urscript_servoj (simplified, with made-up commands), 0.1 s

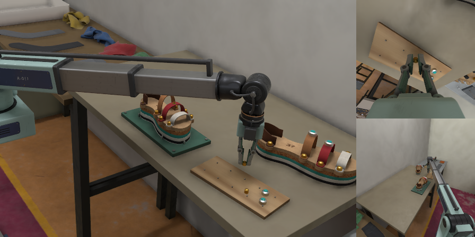R joints 58 99 229 229 0 -98 -101, 537 -768 65, 0 0 -100, 69 -72 0, 12. Torso joints 701. Base. Camera -331 -1505 795, 56 68 -48, 80 -60 7
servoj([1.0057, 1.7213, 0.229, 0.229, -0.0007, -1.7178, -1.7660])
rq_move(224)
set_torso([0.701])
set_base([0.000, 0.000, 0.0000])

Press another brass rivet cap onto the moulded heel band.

servoj([0.9648, 1.7569, 0.207, 0.207, -0.0033, -1.7622, -1.6122])
rq_move(255)
set_base([0.000, 0.000, -0.0001])
